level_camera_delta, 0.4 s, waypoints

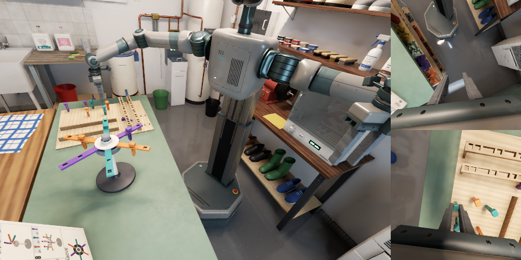R -599 637 1126, 0 100 -1, 46 -1 -89, 17. L 445 322 340, 1 100 0, 100 -1 5, 44. Base. Camera 1595, 6 60 79, 100 -10 0

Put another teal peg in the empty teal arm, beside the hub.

R500478500500500500492 L500500500 B500500500
